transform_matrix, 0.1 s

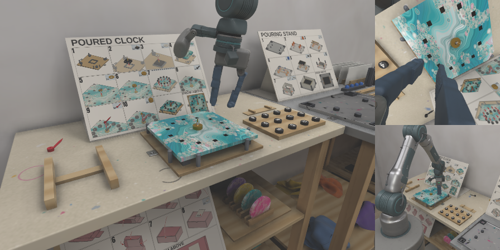R 579 -45 84, 15 6 -99, 91 39 16, 32. Base. Camera 253 497 280, 57 -72 -39, -79 -62 -2
matrix: -0.397 0.906 0.145 0.579 0.918 0.391 0.064 -0.045 0.002 0.159 -0.987 0.084; gripper: 0.032
base: 0.000 0.000 0.000

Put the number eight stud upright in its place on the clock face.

matrix: -0.591 0.794 0.144 0.554 0.807 0.581 0.107 -0.093 0.001 0.179 -0.984 0.066
